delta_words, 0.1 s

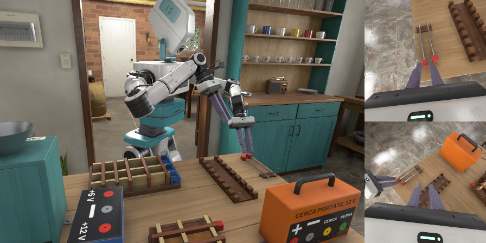R 188 255 852, 50 82 -28, -49 0 -87, 26. L 337 454 986, 17 82 -54, -95 0 -30, 27. Base. Camera 486, 1 31 95, 100 -4 0

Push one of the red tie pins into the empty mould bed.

R right 0 L right 3 down 13 near 9 tipaway 0 B500500500
